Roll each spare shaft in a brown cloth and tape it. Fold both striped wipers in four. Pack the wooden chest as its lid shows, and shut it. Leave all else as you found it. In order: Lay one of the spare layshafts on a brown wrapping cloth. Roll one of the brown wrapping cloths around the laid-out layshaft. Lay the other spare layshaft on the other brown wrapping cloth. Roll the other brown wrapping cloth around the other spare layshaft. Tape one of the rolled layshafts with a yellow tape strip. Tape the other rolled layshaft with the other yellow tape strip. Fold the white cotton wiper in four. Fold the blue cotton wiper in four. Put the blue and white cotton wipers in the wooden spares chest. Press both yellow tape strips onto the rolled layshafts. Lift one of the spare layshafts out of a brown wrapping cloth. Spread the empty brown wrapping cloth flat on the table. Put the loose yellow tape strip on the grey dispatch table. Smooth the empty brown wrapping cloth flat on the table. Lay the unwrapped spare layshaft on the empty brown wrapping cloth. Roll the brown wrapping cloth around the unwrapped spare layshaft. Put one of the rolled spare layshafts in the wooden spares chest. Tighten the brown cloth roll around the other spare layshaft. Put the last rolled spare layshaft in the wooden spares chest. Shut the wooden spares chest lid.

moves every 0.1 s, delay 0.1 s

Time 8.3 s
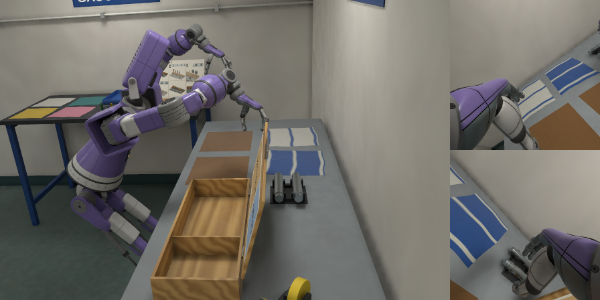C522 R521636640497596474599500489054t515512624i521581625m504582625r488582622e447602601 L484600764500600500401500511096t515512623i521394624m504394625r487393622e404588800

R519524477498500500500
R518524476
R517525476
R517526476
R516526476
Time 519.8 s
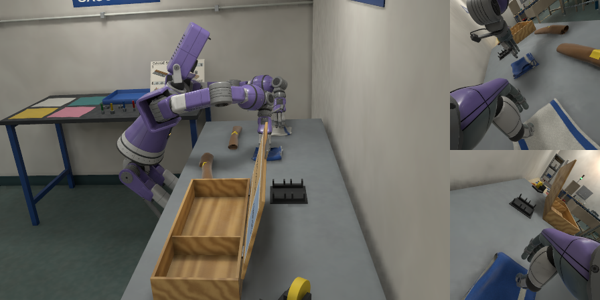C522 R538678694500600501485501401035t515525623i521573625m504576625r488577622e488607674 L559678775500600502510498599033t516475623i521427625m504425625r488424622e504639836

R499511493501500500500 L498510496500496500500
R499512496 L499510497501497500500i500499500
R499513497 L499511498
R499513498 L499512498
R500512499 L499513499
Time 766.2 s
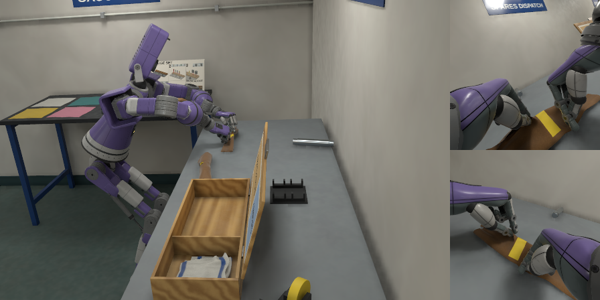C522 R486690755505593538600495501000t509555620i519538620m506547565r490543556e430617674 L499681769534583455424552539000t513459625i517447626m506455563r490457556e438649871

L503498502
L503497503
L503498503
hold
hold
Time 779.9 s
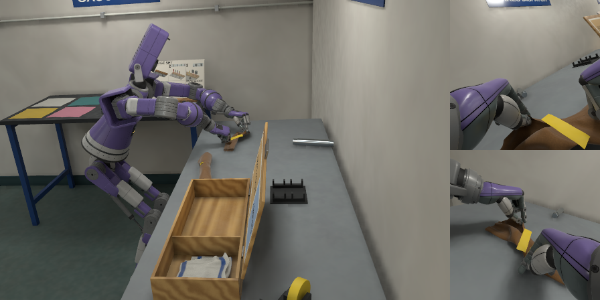C522 R487691755505592538600494501000t509558618i519538620m506548565r490543556e429618674 L517681768533583455424552539000t513459625i517448626m506455563r490457556e444646863

hold
hold
hold
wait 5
L503498502
L502497502
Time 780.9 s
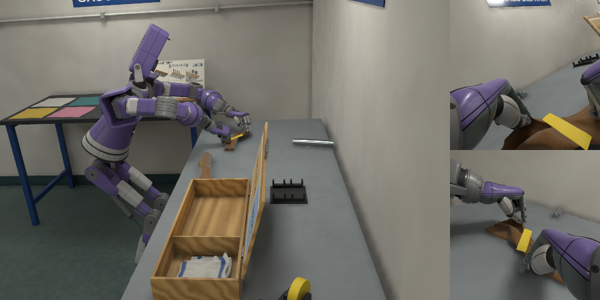C522 R487691755505592538600494501000t509559618i519538620m506548565r490543556e429618674 L517681768533583455424552539000t513459625i517448626m506455563r490457556e444646863

L501496502
L499495502
L498493502
L497492502
L496492501
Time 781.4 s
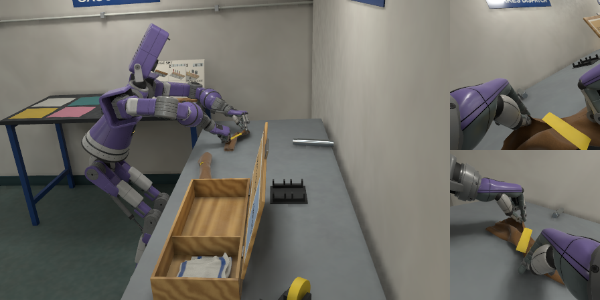C522 R487691755505592538600494501000t509558618i519538620m506548565r490543556e429618674 L515679768534583455424552539000t513459625i517448626m506455563r490457556e444645864

L495492501
L496492501
L496492501
L495493501
L494493501
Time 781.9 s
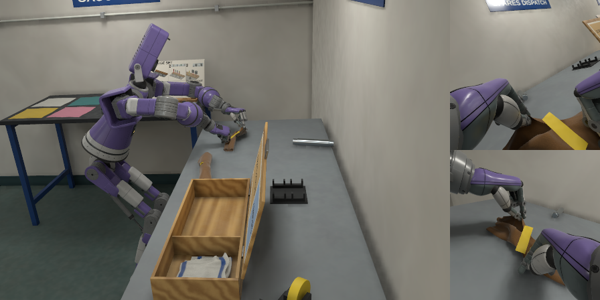C522 R487691755505592538600494501000t509558618i519538620m506548565r490543556e429618674 L512675768534583455424552539000t513459625i517448626m506455563r490457556e443643866

L494493501
L494493501
L494494501
L493494502e499493504
L493495501
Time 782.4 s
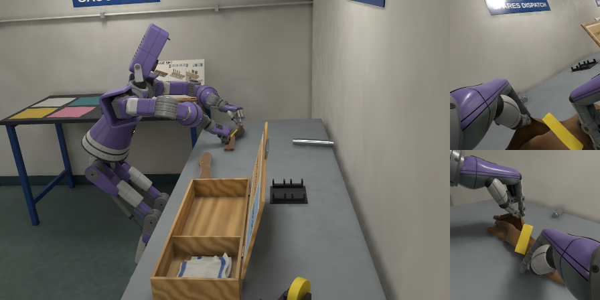C522 R487691755505592538600494501000t509558618i519538620m506548565r490543556e429618674 L509673769534583455424552539000t513459625i517448626m506455563r490457556e442642868

L494496501
L496497501
L497498501
hold
hold
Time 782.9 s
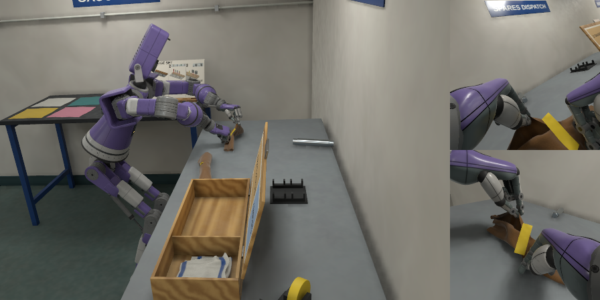C522 R486691755505592538600494501000t509558618i519538620m506548565r490543556e429618674 L506671769534583455424552539000t513459625i517448626m506455563r490457556e441641869

hold
R498508499
R499504499
R500500498
R500496498
R500492498
R500489499t510520490
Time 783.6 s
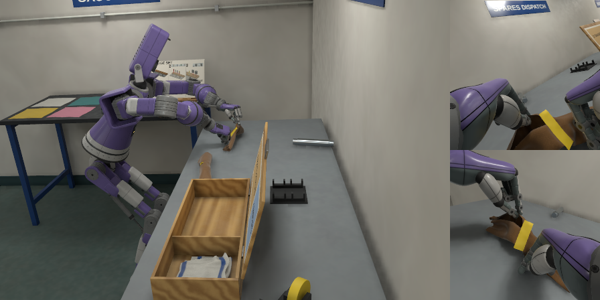C522 R487689754504593538600495501000t508555620i519537620m506548565r490543556e429616674 L506671769534583456424552539000t513459625i517448626m506455563r490457556e441641869

R500488498
R500489497
R500489495t509513493i502490495m500499499r500501499
R499491494t508505496i501497499m500501498r500501498e495490498
R499491494t507496500i500505503
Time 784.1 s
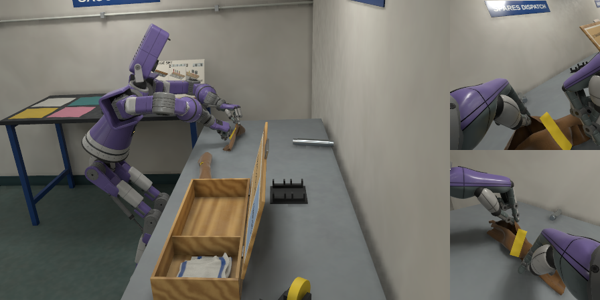C522 R487684753504593538600495501000t508554620i519539621m506548565r490543556e427613672 L506671769534583455424552539000t513459625i517448626m506455563r490457556e441641869

R499495496t506487504i499513504m501497500r500499501
Rt506489505i500512504m501495504r500498506
R500500500t505495503i500508503m500496506r500497507
Rr500499505
Rt505496502i501506503m500500502
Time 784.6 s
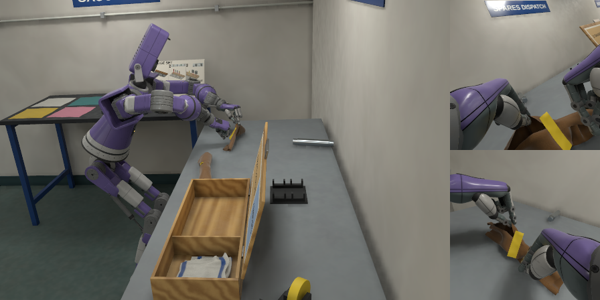C522 R486682751504592538600495501000t508550621i519542622m506544568r490541560e426610672 L506671769534583455424552539000t513459625i517448626m506455563r490457556e441640869

R502499499500499501500t504491503i501510504m500500502r500500501
R503497497501498502500t503481503i500519504m500500502r500499503
R505494496501498503500t502477503i499524504m500500505r500499504
R507492495501497504500t503479502i499521502r500499504e499493502
R510491494502496505500t502489500i499511500m500500503r500500502e499495501
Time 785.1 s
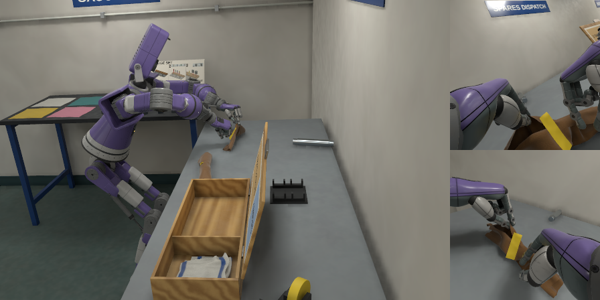C522 R488680750500592539600499503007t511531624i519562626m506544572r490540565e425608672 L506671769534583455424552539000t513459625i517448626m506455563r490457556e441640869

R512489494503496506500t502496500i498504499e500498501
R513488495503496506500e501500501
R512489496503495507500t501501501i498500500e503503502 L500500500
R513489497503495507500
R514490498503495506500t501501500i499499500
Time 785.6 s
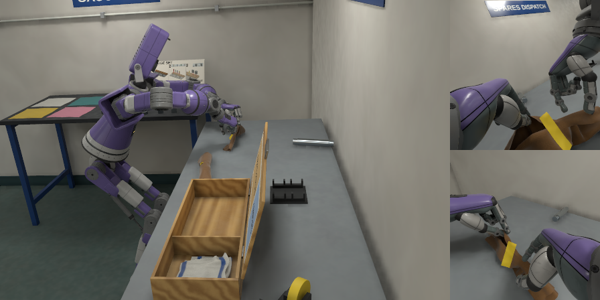C522 R493675748486590542599510512017t513525624i517569626m506544574r490540566e425607672 L506671769534583456424552539000t513459625i517448626m506455563r490457556e441641869

R513491499502495506500
R511492500502496505500t502501500i499499500
R508494501502497504500
R506497501502498502500
R503499500501498501500
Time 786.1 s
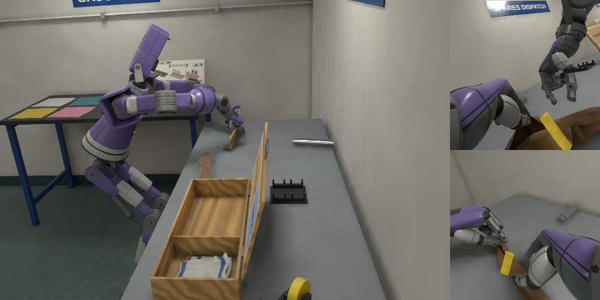C522 R499670748475586544596518519015t515526624i516568626m506544574r490540566e430612676 L506671769534583456424552539000t513459625i517448626m506455563r490457556e441641869

R501499500
hold
hold
R502500501t500505500i500494499
R503500502500500501500
R505500503500500502500
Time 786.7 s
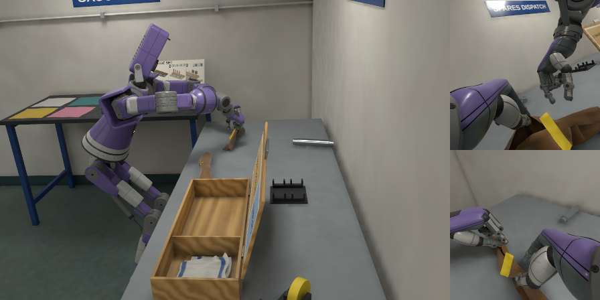C522 R500670749474586544596519520009t515530624i516564625m506544574r490540566e430612676 L506671769534583455424552539000t513459625i517448626m506455563r490457556e441641869

R507499504500500503500t500506498i500493498r500500499
R508499506500499503500t500501500i500499500r500500501
R509498508501499503500t500506499i500495499m500500499r500500499
R509499508501499504500t501511497i502490497m500500497r500500497
R508499508501498505500t500498501i500502501m500500501r500500501
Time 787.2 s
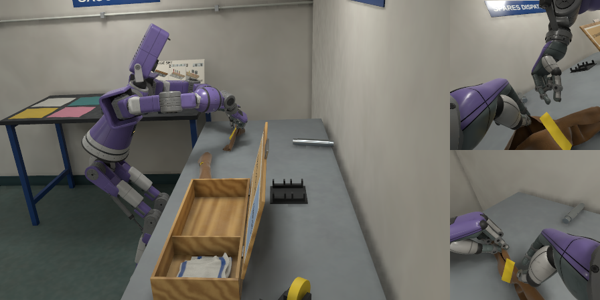C522 R503669752469584544595524521001t515535624i516559624m506544573r490540566e434613680 L506671769534583456424552539000t513459625i517448626m506455563r490457556e441641869

R507500509501498505500r500500501
R506501510501498506500t499492502m500500502r500500502
R503503510501498505500
R500505508500499503500
R497507506
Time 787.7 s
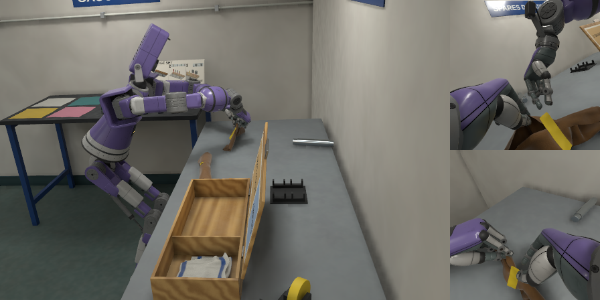C522 R505670756460580544591532525006t515532624i516561626m506544574r490540566e439616688 L506671769534583456424552539000t513459625i517448626m506455563r490457556e441641869

R496508505
R496509504
R496508504
R497505503
R498503502
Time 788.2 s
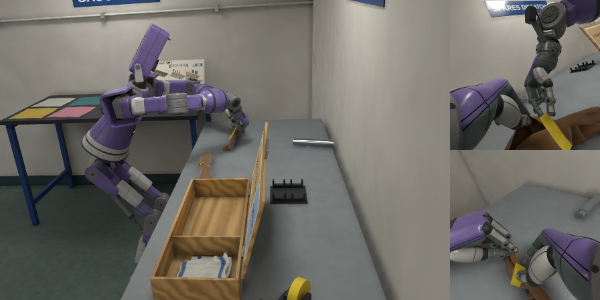C522 R503674759459580544591533525006t515532624i516562626m506544574r490540566e439617688 L506671769534583455424552539000t513459625i517448626m506455563r490457556e441641869

R499502501
hold
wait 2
Rt500506500i500495500
hold
Ri500494500
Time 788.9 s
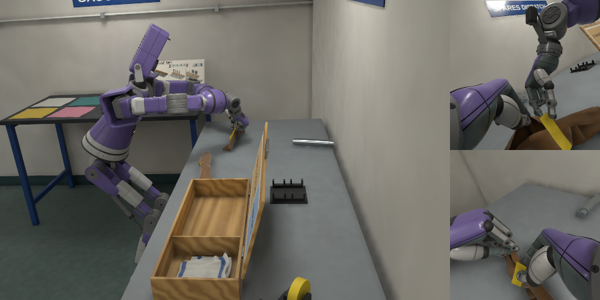C522 R503674759459580544591533525005t515533624i516561626m506544574r490540566e439618688 L506671769534583455424552539000t513459625i517448626m506455563r490457556e441641869

Rt500505500i501494500
Rt500504500i501494500
Rt500505500i501494499
Rt500506500i501494498
R500501501i501494498
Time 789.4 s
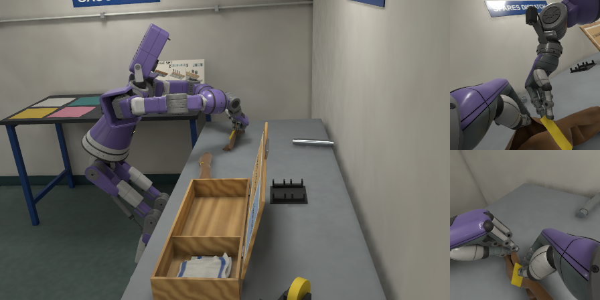C522 R503674759459580544591532525000t515540625i516553626m506544574r490540566e439618688 L506671769534583455424552539000t513459625i517448626m506455563r490457556e441641869

Rt500507499e500497501
Rt501513495i502487496m500500499r500500499
Rt503524489i505476489m500500497r500500497
R499501500t504533482i506466482
Rm500500497r500500497
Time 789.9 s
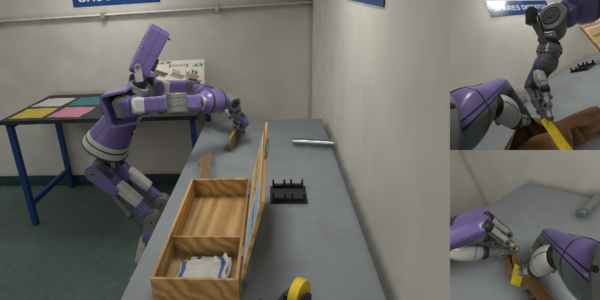C522 R503675759460580544591532525000t515541625i516553626m506544572r490540564e439617689 L506671769534583455424552539000t513459625i517448626m506455563r490457556e441641869

R499500501t504533483i507466482m500500497r500500497
Rm500500497
Rm500500497r500500497
Rm500500497r500501497
Rm500500497
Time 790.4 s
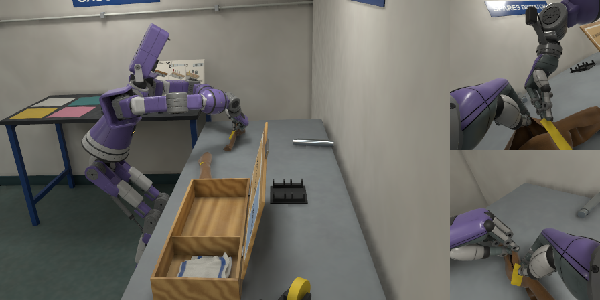C522 R503675759460580544591532525000t515541625i516553626m506544568r490540560e439617689 L506671769534583455424552539000t513459625i517448626m506455563r490457556e441641869

Rm500500497r500501498
R499500499m500500497r500501498
R497500499
R496499498m500501498r500501499
R495499498r500501499
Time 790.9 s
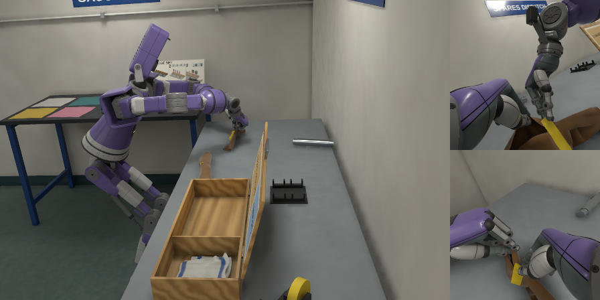C522 R502675759460580544591532525000t515541625i516553626m506544564r490542557e439617688 L506671769534583455424552539000t513459625i517448626m506455563r490457556e441641869

R496500499
hold
hold
hold
R498499499
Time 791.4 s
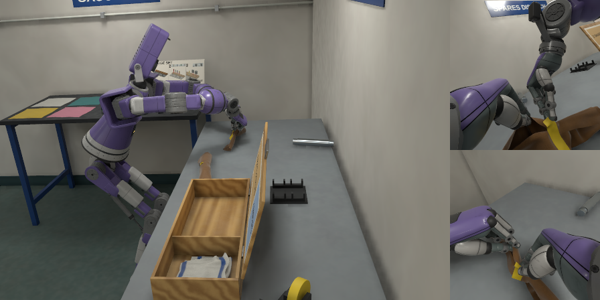C522 R501675759459580544591532525000t515541625i516553626m506545563r490543556e438616687 L506671769534583455424552539000t513459625i517448626m506455563r490457556e441641869

R496499498
R495499498
R495500499
hold
R499500499
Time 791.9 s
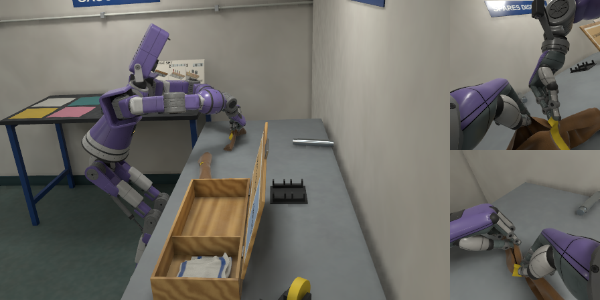C522 R499674758459580544591532525000t515541625i516553626m506545563r490543556e437616685 L506671769534583455424552539000t513459625i517448626m506455563r490457556e441641869

hold
hold
hold
R498499500
R496499499
R495499498
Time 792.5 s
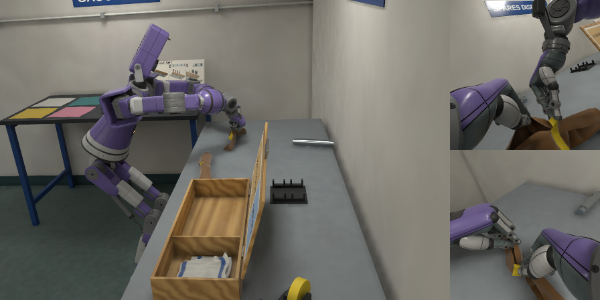C522 R498674758459580544591532525000t515541625i516553626m506545563r490543556e437615684 L506671769534583455424552539000t513459625i517448626m506455563r490457556e441641869

R495500498
hold
hold
hold
R498498500
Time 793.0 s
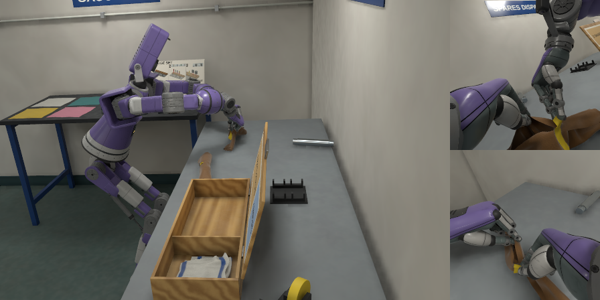C522 R497674757460580544591532525000t515541625i516553626m506545563r490543556e436615683 L506671769534583455424552539000t513459625i517448626m506455563r490457556e441641869

R497496499
R496495498
R496496498
hold
hold
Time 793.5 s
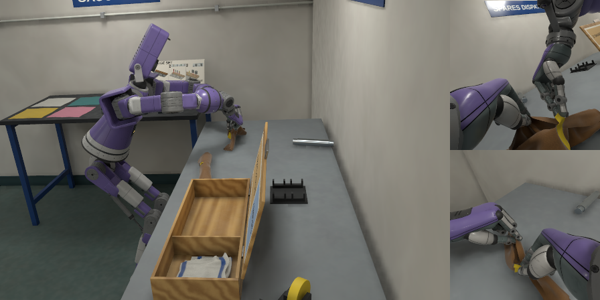C522 R495672756460580544591532525000t515541625i516553626m506545563r490543556e435614682 L506671769534583455424552539000t513459625i517448626m506455563r490457556e441641869

hold
R499498500
R497496499
R496495499
R496496499
hold
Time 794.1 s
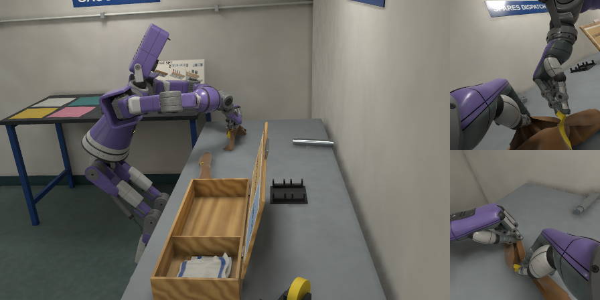C522 R494671756460580544591532525000t515541625i516553626m506545563r490543556e434613681 L506671769534583455424552539000t513459625i517448626m506455563r490457556e441641869

R499499499
hold
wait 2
R499498500
R497496499
R496495499
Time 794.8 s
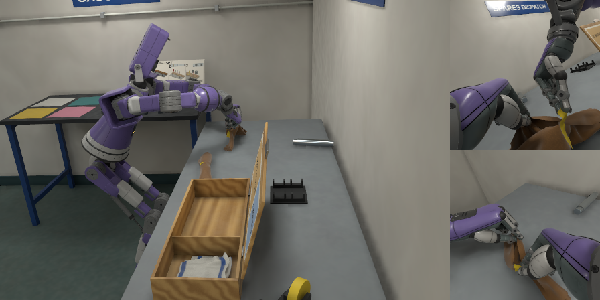C522 R493670756459580544591533525000t515541625i516553626m506545563r490543556e433613680 L506671769534583455424552539000t513459625i517448626m506455563r490457556e441641869

R496496499
hold
hold
hold
hold
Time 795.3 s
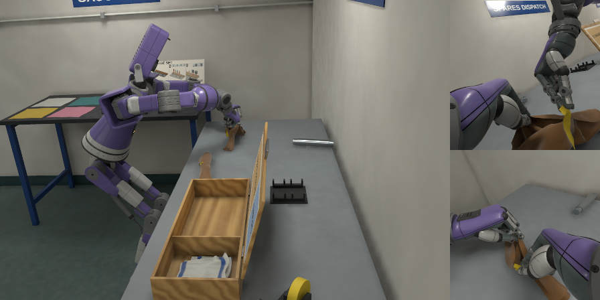C522 R492669755460580544591532525000t515541625i516553626m506545563r490543556e432612679 L506671769534583455424552539000t513459625i517448626m506455563r490457556e441641869

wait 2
R498499499
R495499499
R494500498
R494500499
R496500499
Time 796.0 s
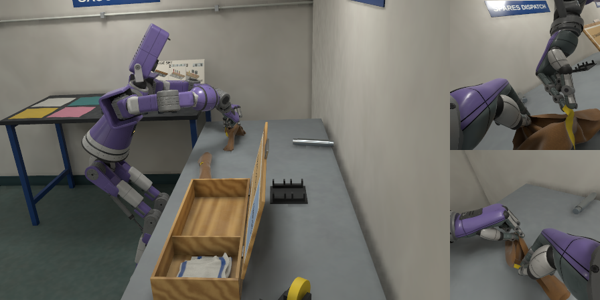C522 R490668755460580544591532525000t515541625i516553626m506545563r490543556e432611678 L506671769534583455424552539000t513459625i517448626m506455563r490457556e441640869

hold
hold
hold
R498500500
R495500499e497496498
R494500499e495496496
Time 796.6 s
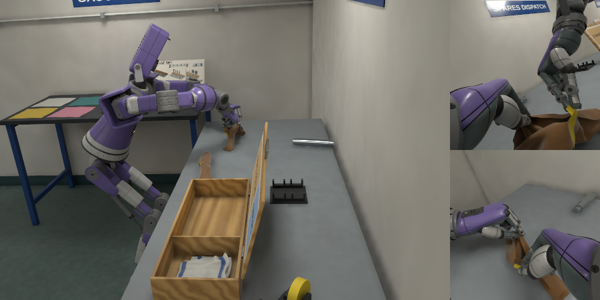C522 R489668754459580544591532525000t515541625i516553626m506545563r490543556e431611677 L506671769534583455424552539000t513459625i517448626m506455563r490457556e441641869

R494500498e497498497
Re498499498
hold
hold
hold
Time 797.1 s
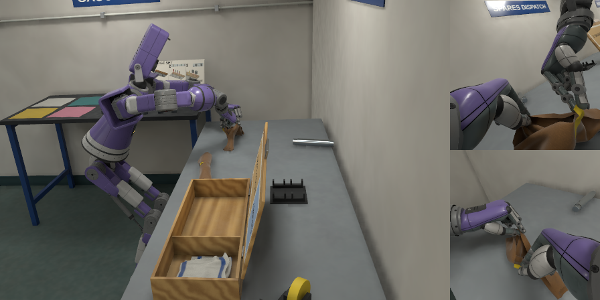C522 R487668754459580544591532525000t515541625i516553626m506545563r490543556e429610676 L506671769534583455424552539000t513459625i517448626m506455563r490457556e441641869

hold
R497500500
R495500499
R494500499
R495500499
R497500499
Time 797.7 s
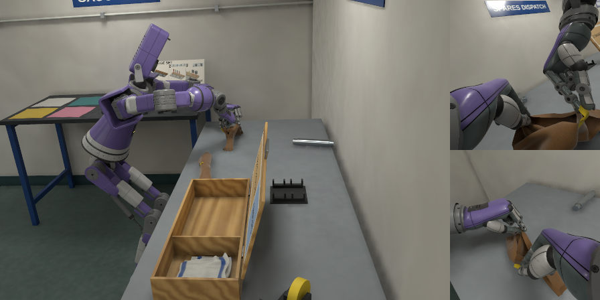C522 R485668753459580544591532525000t515541625i516553626m506545563r490543556e428610675 L506671769534583455424552539000t513459625i517448626m506455563r490457556e441641869

hold
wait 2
R500501500 L500501500501500501500
R500503501 L500503500
R501505502 L500505499501501502500
R502507502 L500507499501502503500
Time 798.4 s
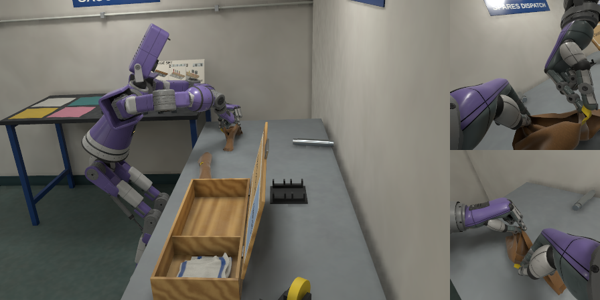C522 R485669753460580544591532525000t515541625i516553626m506545563r490543556e428610675 L506672769533584456423551539000t513459625i517448626m506455563r490457556e442640869

R502509502 L500507499502502504500
R502510503 L499508498502502505500
R502510503 L498509498502502505500
R502510503 L498509498502502504500
R502511502 L498509498502502504500
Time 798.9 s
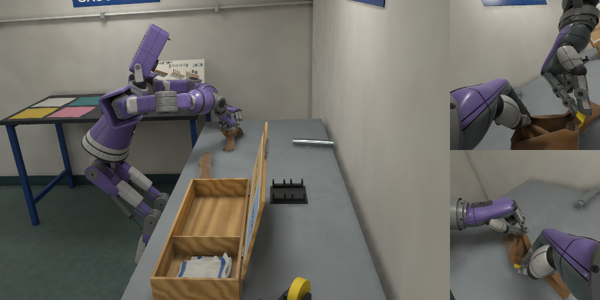C522 R485673755459580544591533525000t515541625i516553626m506545563r490543556e430612676 L505675768526587457421544543000t513459625i517448626m506455563r490457556e443638868

R502510502 L498509497502502504500
R501509501 L498508497502502504500
R501508501 L498507497502501503500
R500507501 L498505498502501502500
R500505501 L498503498
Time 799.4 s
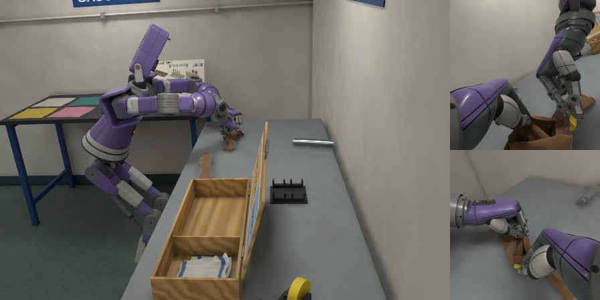C522 R486678756459580544591533525000t515541625i516553626m506545563r490543556e431615677 L504680767518589459420538547000t513459625i517448626m506455563r490457556e444637866

L499501499
L500501500500500501500
hold
L500500500
hold
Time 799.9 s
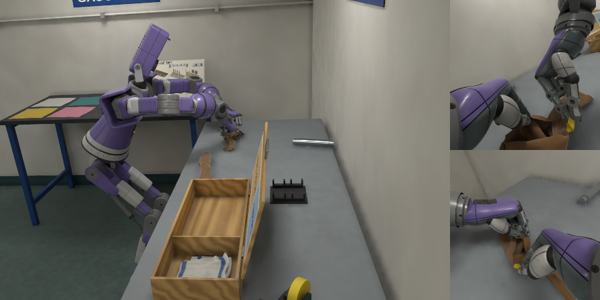C522 R486680756459580544591532525000t515541625i516553626m506545563r490543556e431615677 L504681767517590460420536548000t513459625i517448626m506455563r490457556e445637865

hold
hold
L499499500
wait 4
L499500499
R500500500501501498500 L498500499
R499500500501502496500e497494498 L496500498
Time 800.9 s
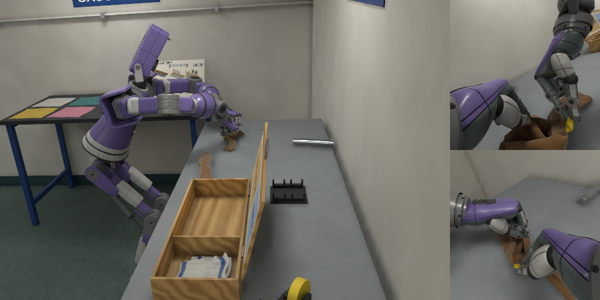C522 R486679756459580544591532525000t515541625i516553626m506545563r490543556e431615677 L503680767517590460420536548000t513459625i517448626m506455563r490457556e445637866

R498501500500503495500 L494500498
R498501500500504494500 L493500497
R498501500500504494500 L492500496
R498501500500504493500 L491500496
R498501501500504493500 L491500497
